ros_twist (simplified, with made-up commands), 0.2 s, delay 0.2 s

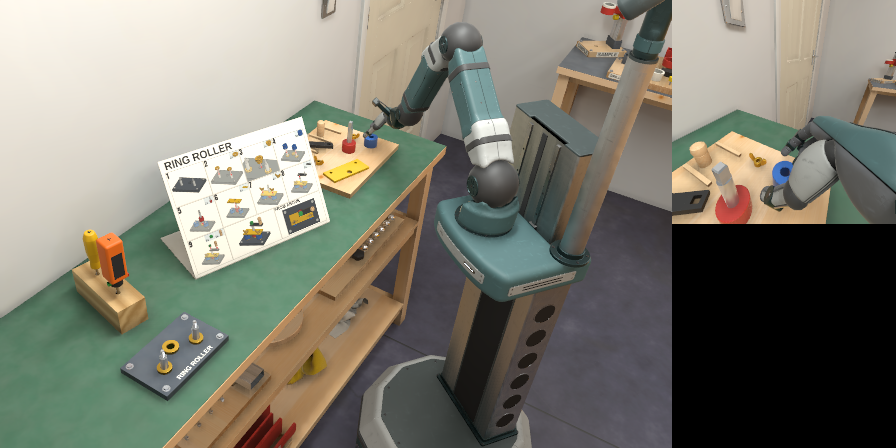R 60 -634 87, 46 -43 -77, -69 -73 0, 33, tips 15 14 124, 15 80 125, 6 44 74. Base. Camera 912 993 1133, -33 -71 -62, -92 38 7

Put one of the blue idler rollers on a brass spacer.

twist: {linear: {x: -0.004, y: -0.002, z: -0.013}, angular: {x: 0.02, y: -0.03, z: 0.00}}
gripper: {position: 0.033}
thumb: {thumb_x: 0.000, thumb_y: 0.000, thumb_z: 0.000}
index: {index_x: 0.000, index_y: 0.000, index_z: 0.000}
middle: {middle_x: 0.000, middle_y: 0.000, middle_z: 0.000}
cmd_vel: {linear: {x: 0.000, y: 0.000}, angular: {z: 0.00}}
